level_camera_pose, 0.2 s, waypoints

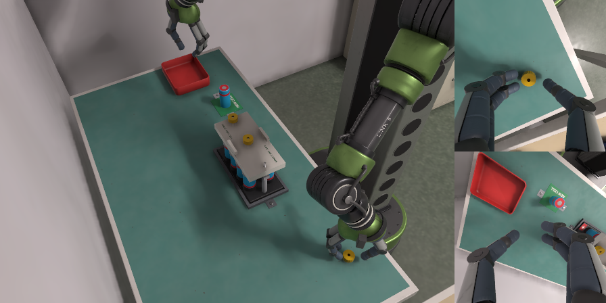R -144 653 931, 0 100 0, 87 0 -49, 35, tips 0 -26 145, 12 26 146, -12 26 146. L 224 827 395, 0 100 0, 97 0 -24, 39, tips 0 30 145, 12 -28 146, -12 -24 146. Base. Camera 1557, -4 76 64, 100 6 0
R464663483500600500587500451035t500500500i500500500m500500500 L556707349500600500597500476039t500500500i500500500m500500500 B500500500

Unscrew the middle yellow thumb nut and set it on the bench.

R464663483500600500587500450035 L556692349500600500585500448030t500497500i500503500m500499500
